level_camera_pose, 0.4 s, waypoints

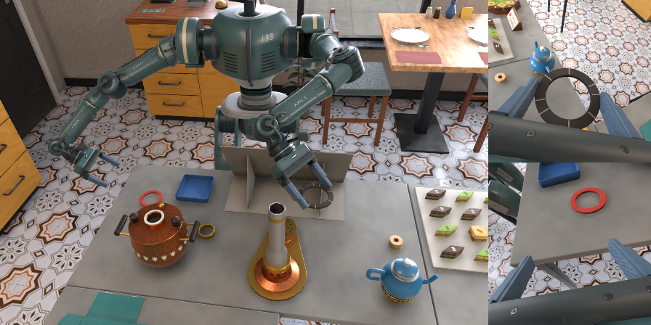R -564 960 1101, 79 60 -10, -14 1 -99, 106. L 141 695 690, 57 60 -56, -70 0 -71, 85. Base. Camera 1024, -4 64 76, 100 5 0
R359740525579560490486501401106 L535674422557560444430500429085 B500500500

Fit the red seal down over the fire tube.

L535674422557560444430500429070 B493550573
